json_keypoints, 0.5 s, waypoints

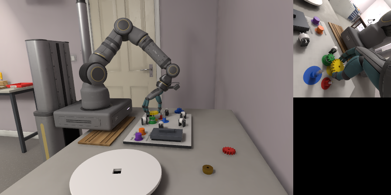R 322 64 59, -2 1 -100, -89 -46 1, 40, tips 13 10 104, 20 62 105, 5 64 105. Base. Camera 514 -754 319, -25 94 -22, 97 25 -5
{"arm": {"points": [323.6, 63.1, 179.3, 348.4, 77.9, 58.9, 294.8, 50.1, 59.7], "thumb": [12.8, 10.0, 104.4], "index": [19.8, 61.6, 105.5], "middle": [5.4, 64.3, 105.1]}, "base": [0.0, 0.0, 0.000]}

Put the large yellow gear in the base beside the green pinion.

{"arm": {"points": [323.9, 63.0, 167.4, 341.7, 74.4, 47.1, 301.4, 53.4, 47.7], "thumb": [13.6, 24.0, 102.9], "index": [19.0, 54.4, 104.3], "middle": [5.4, 56.9, 103.2]}}
